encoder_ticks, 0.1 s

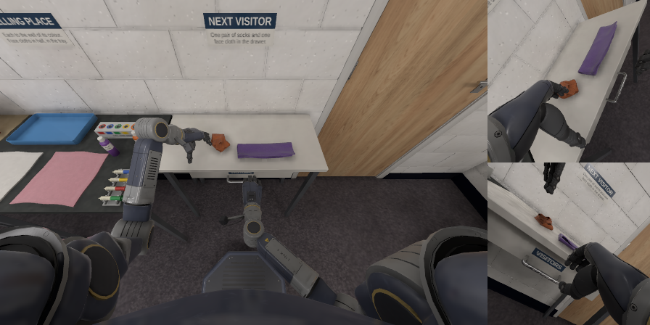R joints -20 -11 -25 87 -83 -44 91, 435 -15 789, 58 0 -81, 81 1 58, 35, tips 15 22 124, 21 72 125, 4 72 126, -12 72 121, -27 75 109. L joints 35 33 -37 94 37 -84 -22, 534 182 923, 1 0 -100, -83 56 -1, 96, tips 15 12 123, 21 -105 125, 4 -106 126, -13 -107 122, -28 -103 103. Torso joints 609. Base. Head 0 55. Camera 103 1 1459, 57 0 -82, 0 -100 0
1820,1925,1761,3038,1106,1547,3078,35,15,22,124,21,72,125,4,72,126,-12,72,121,-27,75,109,2442,2421,1625,3113,2467,1090,1794,96,15,12,123,21,-105,125,4,-106,126,-13,-107,122,-28,-103,103,609,0,0,2048,2049,2674

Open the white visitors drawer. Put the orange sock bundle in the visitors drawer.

1808,1947,1755,2974,1033,1530,3171,35,15,22,124,21,72,125,4,72,126,-12,73,121,-27,75,109,2399,2505,1624,2978,2568,1126,1638,96,15,12,123,21,-106,124,4,-107,126,-13,-107,121,-29,-104,102,609,0,0,2048,2049,2674
